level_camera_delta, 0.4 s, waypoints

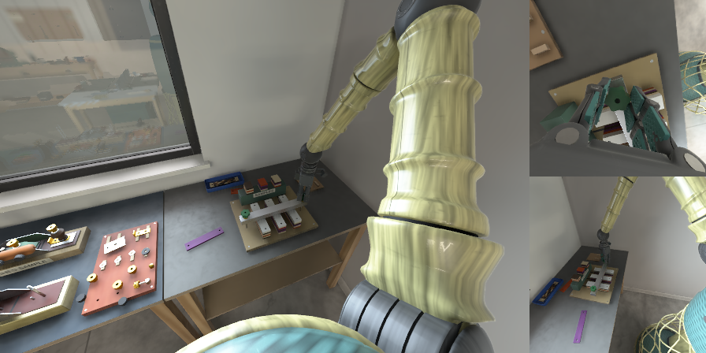R 179 647 655, -1 100 0, -25 -1 -97, 35. Base. Camera 757, 0 63 77, 100 0 0

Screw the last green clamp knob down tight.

R500500501500608499490 B500500500
